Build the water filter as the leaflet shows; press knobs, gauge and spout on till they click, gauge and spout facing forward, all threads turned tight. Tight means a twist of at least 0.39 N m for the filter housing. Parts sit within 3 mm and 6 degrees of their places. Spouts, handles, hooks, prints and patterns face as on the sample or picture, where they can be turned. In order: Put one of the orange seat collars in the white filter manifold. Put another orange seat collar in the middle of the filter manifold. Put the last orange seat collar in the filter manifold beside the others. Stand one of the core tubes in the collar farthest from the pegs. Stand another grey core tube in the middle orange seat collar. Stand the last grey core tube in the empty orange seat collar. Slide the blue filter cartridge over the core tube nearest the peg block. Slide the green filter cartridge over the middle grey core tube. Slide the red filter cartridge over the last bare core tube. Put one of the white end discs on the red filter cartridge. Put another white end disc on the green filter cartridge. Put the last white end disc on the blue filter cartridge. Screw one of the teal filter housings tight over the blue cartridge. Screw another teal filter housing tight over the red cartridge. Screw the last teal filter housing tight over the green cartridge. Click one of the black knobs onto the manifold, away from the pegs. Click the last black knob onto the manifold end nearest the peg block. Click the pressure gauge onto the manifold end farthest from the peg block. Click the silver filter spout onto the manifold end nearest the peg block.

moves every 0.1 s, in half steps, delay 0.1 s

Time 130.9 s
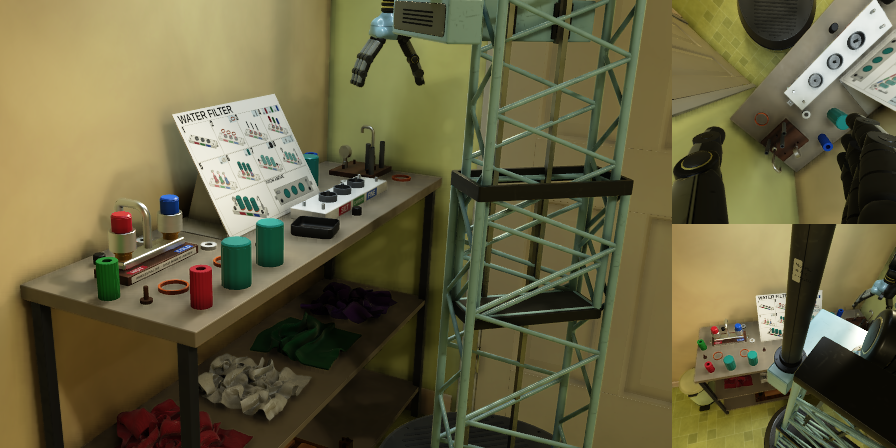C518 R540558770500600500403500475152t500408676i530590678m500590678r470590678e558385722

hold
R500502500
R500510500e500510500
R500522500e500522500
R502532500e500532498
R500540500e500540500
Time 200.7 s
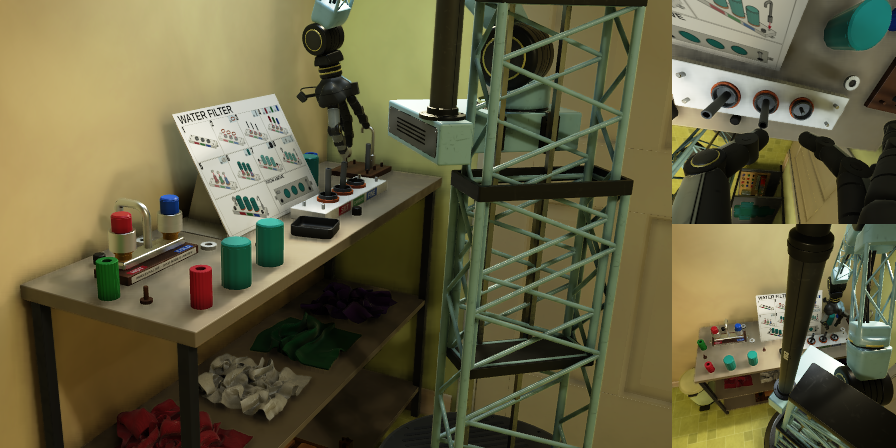C518 R511596737522597501531492595039t500467676i530624657m500530678r470624657e533431686

R528498606505552509500e518518558
R527504602507552507500e514522558
R527504600507554507500e508524551
R527504600509554507500e503526547
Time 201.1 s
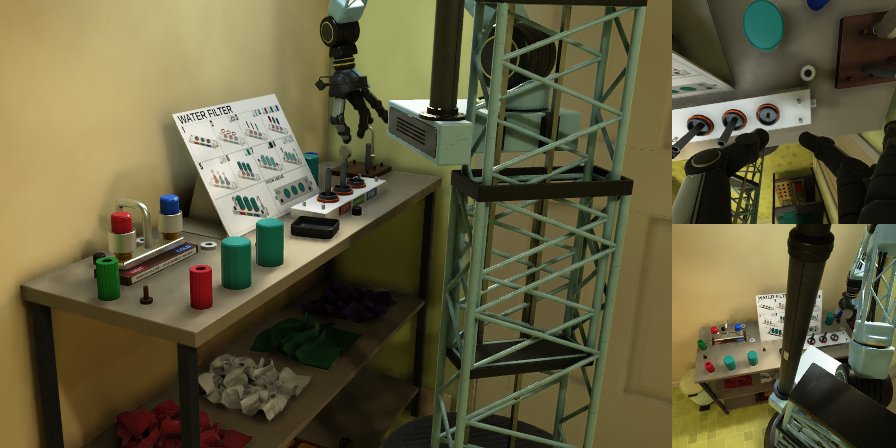C518 R516595756517599497560492579039t500468676i530625657m500530678r470624657e537434698

R527506600509554507500
R525506599509552505500
R525506599509550505500
R525508597510544503500
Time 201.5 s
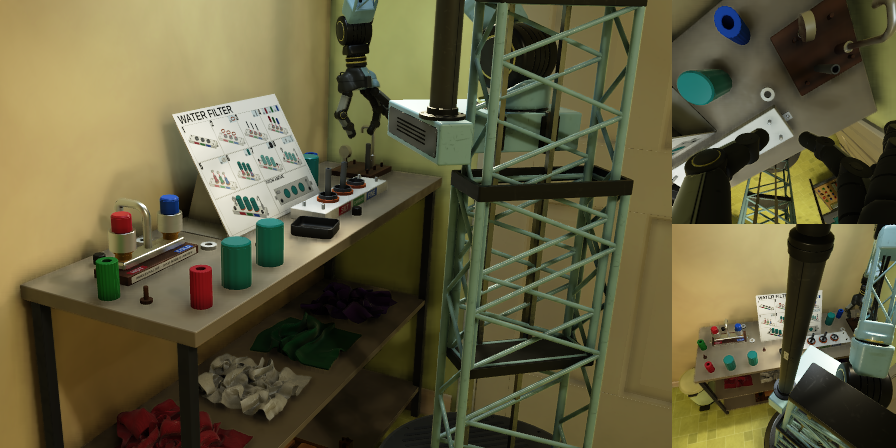C518 R522596778511599497587492548039t500468676i530625657m500530678r470624657e538440708

R524512591508538503500
R521516579508530501500
R517520562506522501500
R511522544504514500500
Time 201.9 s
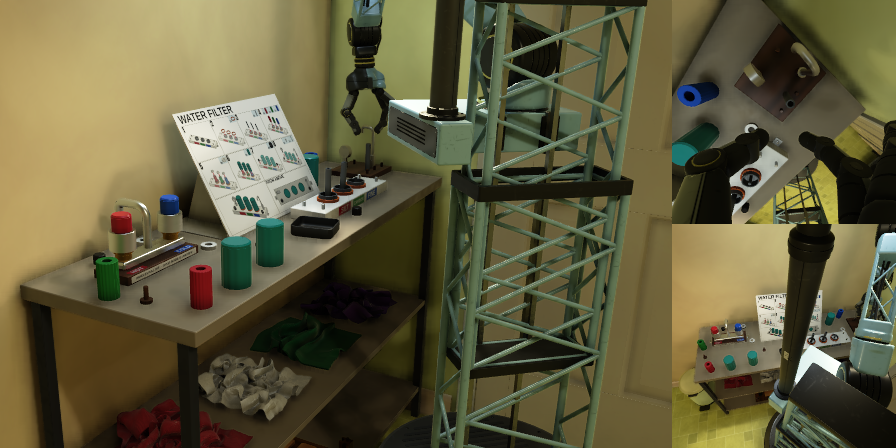C518 R528599800509600499598492516039t500468676i530625657m500530678r470624657e537449718

R507524527
R503520512502502500500
R502512504
hold
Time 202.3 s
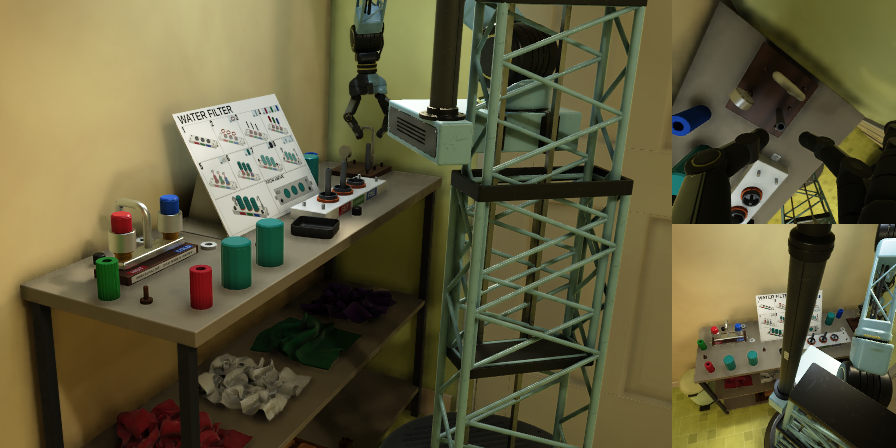C518 R530604807508600500599492509039t500468676i530625657m500530678r470624657e536454723

hold
hold
R498508500t500501500m500499500
R498518502t500505500m500495500
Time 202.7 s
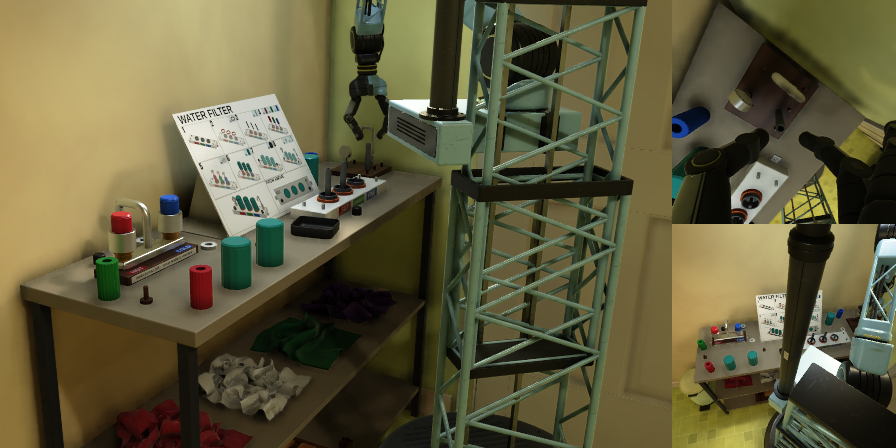C518 R530604807508600500599492509039t500468676i530625657m500530678r470624657e536454723

R498526504
R498530504t500505500m500495500
R500534502t500505500m500495500
R500534500t500505500m500495500
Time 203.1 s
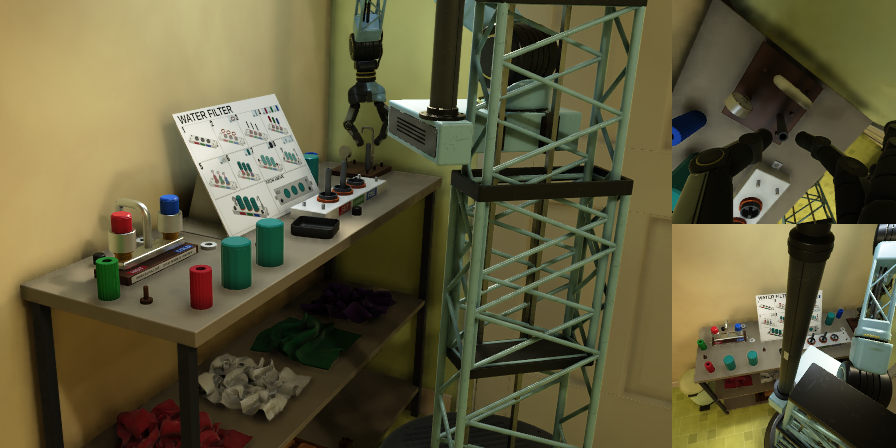C518 R529610807508600500599492509029t500473676i530625657m500525678r470624657e535458725

R500528500t500505500m500495500
R502520500t500505500m500495500
R502510500t500505500m500495500
Rt500505500m500495500
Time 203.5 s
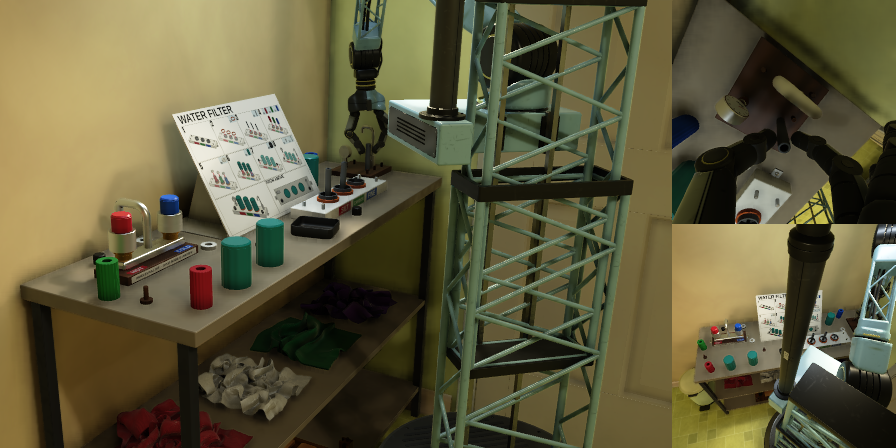C518 R530616808509600500599491509017t500478676i530625657m500519678r470624657e534462728

R500500498t500505500m500495500
Rt500501500m500498500
Rt500510496i500497503m500484493r500497503
Rt500519490i500493506m500469483r500494505
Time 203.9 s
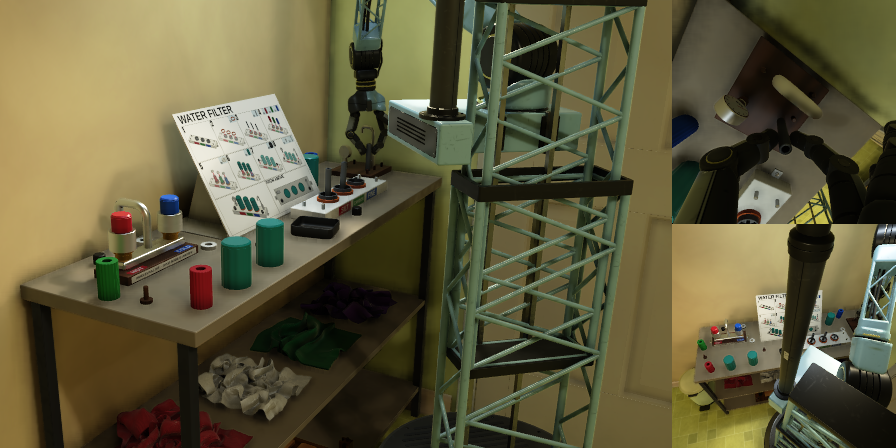C518 R530616807508600500599492509012t500481676i530625657m500517679r470624657e534462728

Rt500527486i500493506m500460476r500493506
Ri500492506r500492506
Rt500523489i500492506m500464480r500492506
Rt500518492i500492506m500471486r500492506
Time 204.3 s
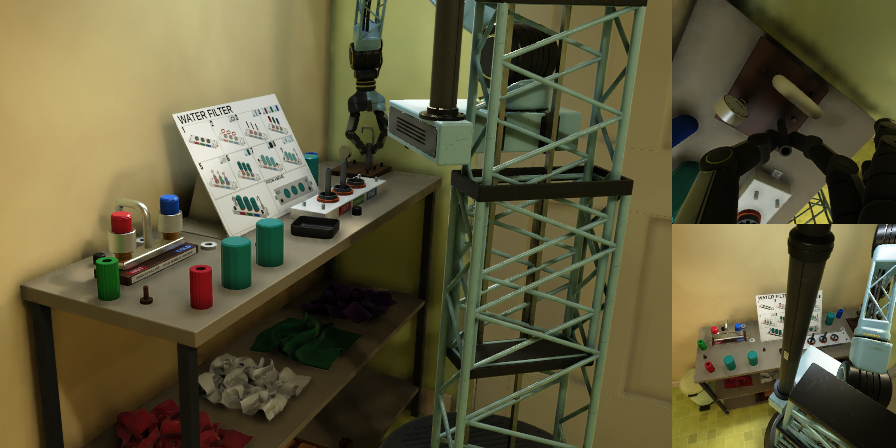C518 R530616807508600500599492509008t500483675i530616664m500515677r470616664e534462728

R500498500t500512495i500492505m500479491r500492505
R500488500t500510496i500492505m500482492r500492505
R498476496i500492505r500492505
R497456477t500511496i500492505r500492505
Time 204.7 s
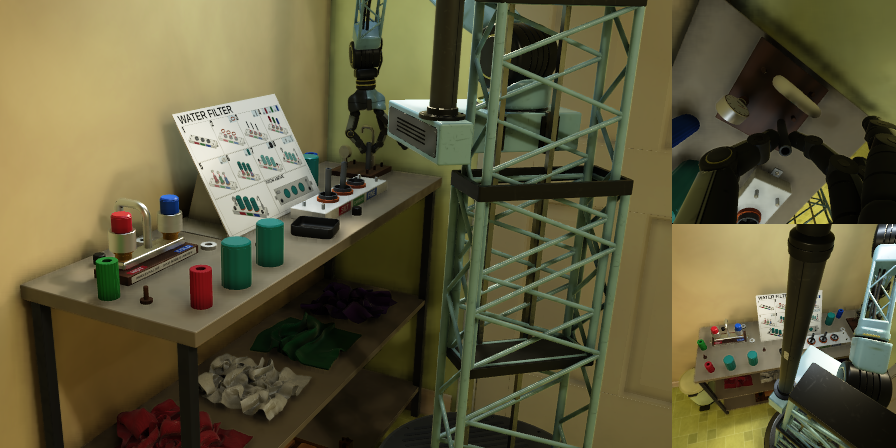C518 R530614808508600501599492509009t500483675i530606671m500515677r470606670e534461728

R493442453r500492504
R487448420
R484466393t500513495i500499500m500480491r500495502
R481480381t500516493m500476488r500497502
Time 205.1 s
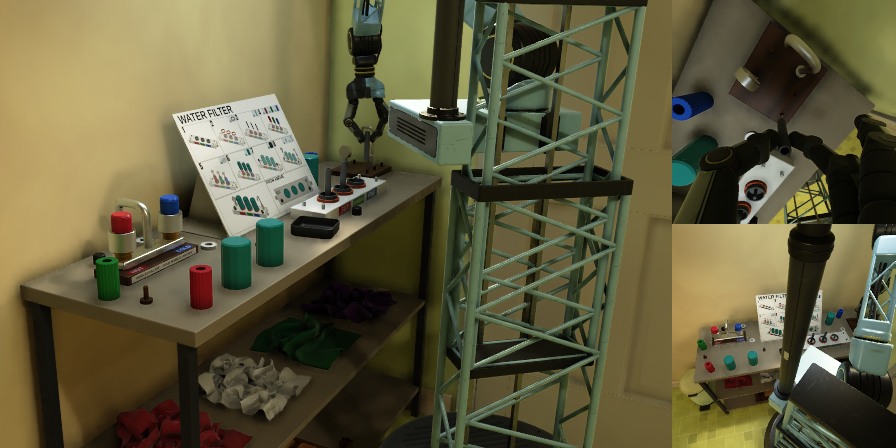C518 R527604795508600501599492509009t500482675i530600675m500515677r470597675e534451718

R482484379t500518492i500499500m500472486
R481486381t500521490i500497501m500468483
R481488385t500520491i500496501m500469484r500498500
R482490393t500514494i500495502m500477490r500498501
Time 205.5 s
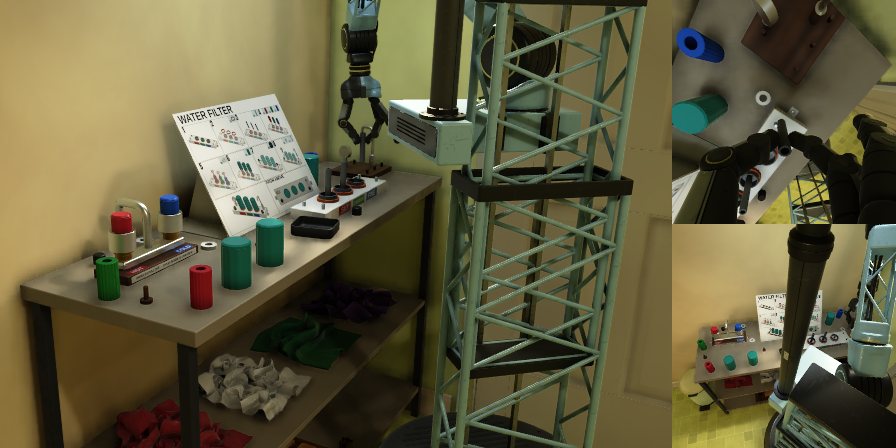C518 R523600770508600501599492509008t500483675i530597675m500514677r470595677e533439702

R487496404m500478490r500498500
R489506422t500513495i500497501m500479491
R491512441t500511496i500499500m500482493
R494518463r500501500
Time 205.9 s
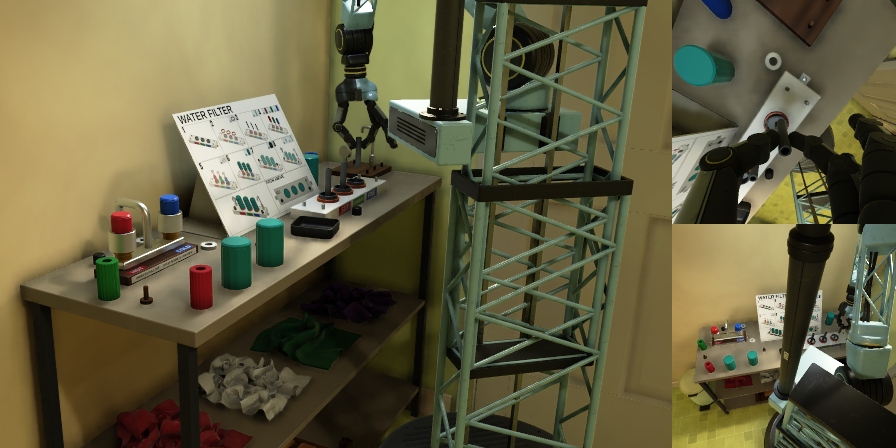C518 R520600752508600501599492509009t500483675i530593677m500515677r470592677e532433690

R496518479i500502500m500482492
R499514492r500501500
R500508498
hold
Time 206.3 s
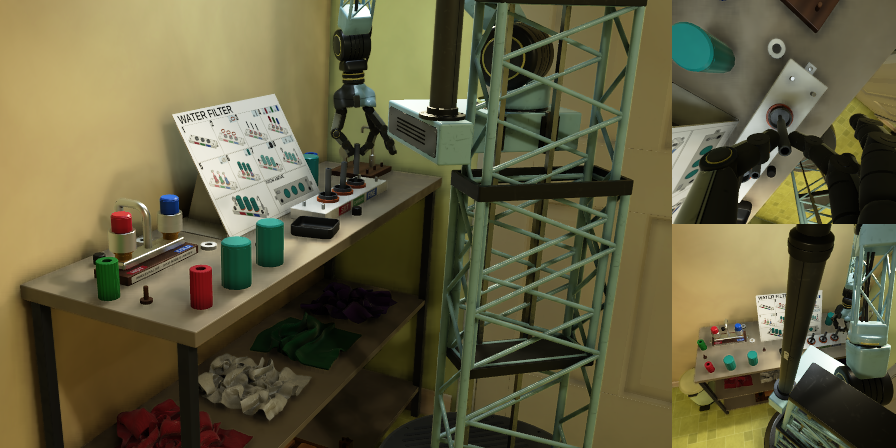C518 R519604746509600501599491509009t500482675i530594677m500515677r470594677e530434689

hold
hold
R500502500
R500506500498500500500
R500510500
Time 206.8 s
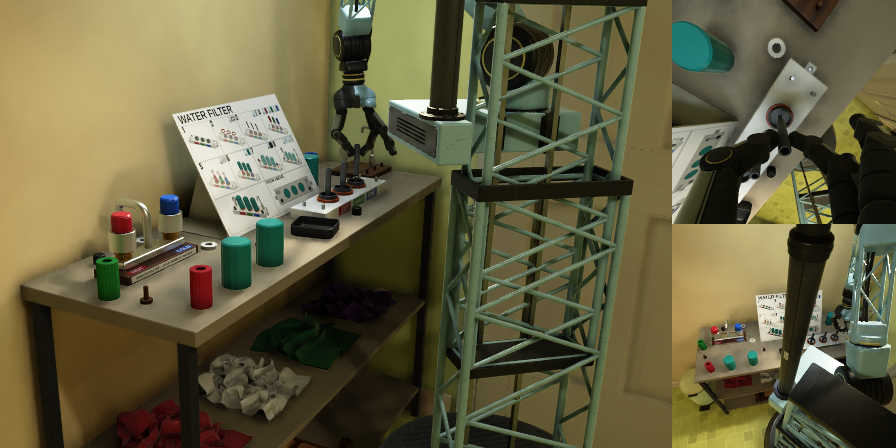C518 R519604746509600501599491509009t500482675i530594677m500515677r470594677e530435690

R500510502
R500510500
R500510500
R500510500
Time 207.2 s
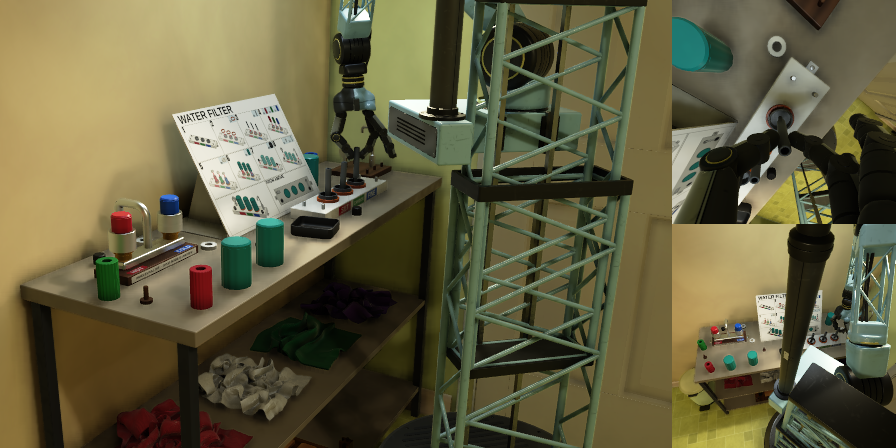C518 R519606746509600500599491509009t500482675i530594677m500515677r470594677e529436691

R500512500
R502512500t500513495i500500499m500480491r500501499
R502512500t500516493m500476488
R500512500t500518492m500472486
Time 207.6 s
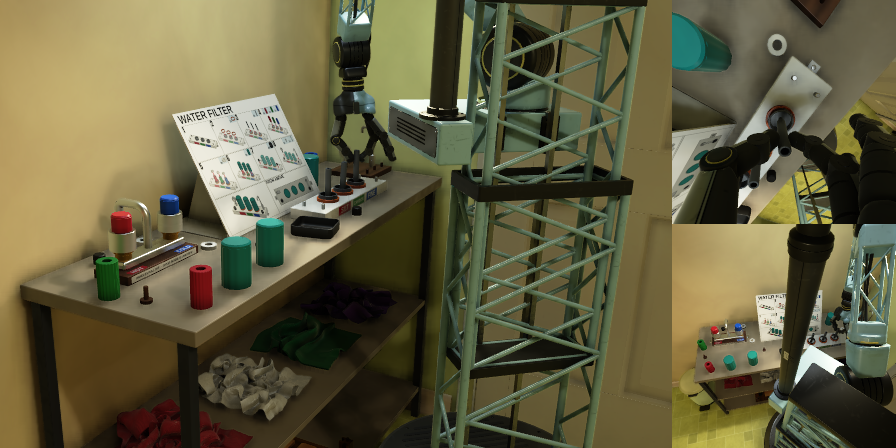C518 R519608746509600500599491509009t500482675i530594677m500515677r470594677e528437693

R500514500t500521490m500468483
R500514500t500523489m500465481
R500514500t500525487m500462477
R500514500
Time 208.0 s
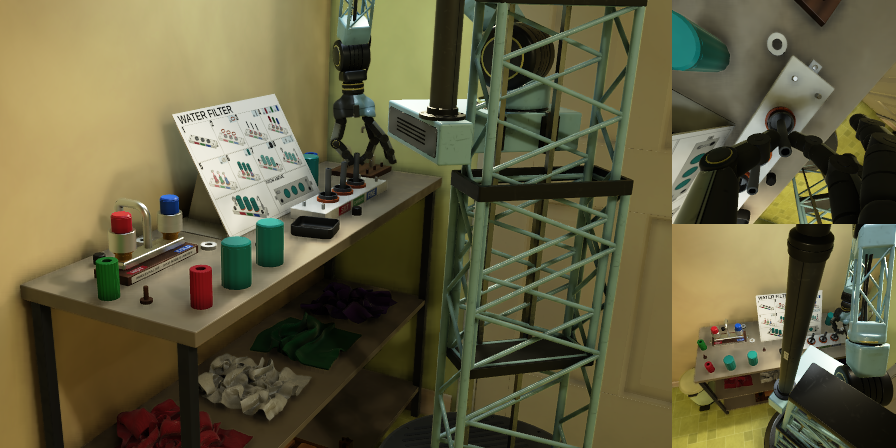C518 R519610747509600500599491509008t500483675i530594676m500514677r470595676e527439694

R500514500
R500512500m500462478
R502512500
R502512500
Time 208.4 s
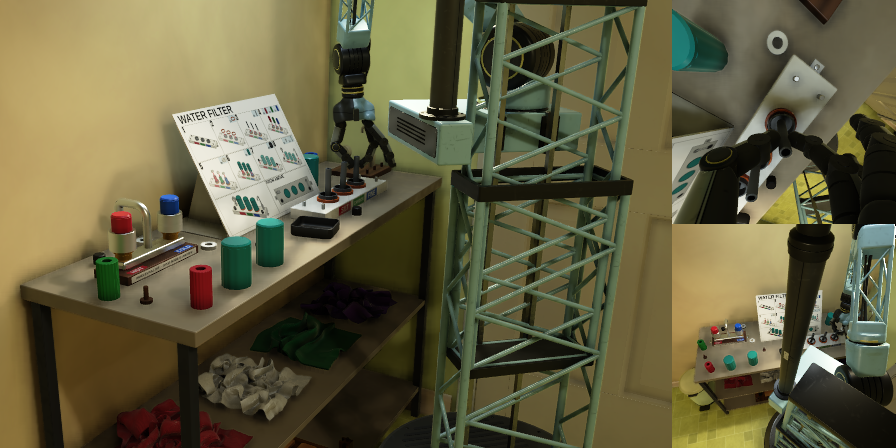C518 R519613747509600500599491509007t500484674i530594676m500514677r470595676e526440695

hold
hold
R500504498t500517493m500470485
R500502498t500506498m500489496
R502502498t500499500m500499500
